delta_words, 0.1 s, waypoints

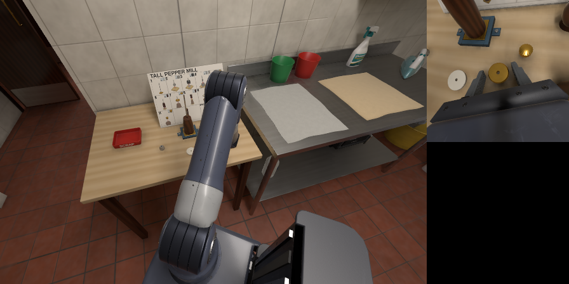R -27 729 642, -44 71 55, 78 -1 63, 60. Camera 745, 0 75 66, 100 0 0

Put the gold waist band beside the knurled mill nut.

R up 10 near 5 tipaway 0 open 1
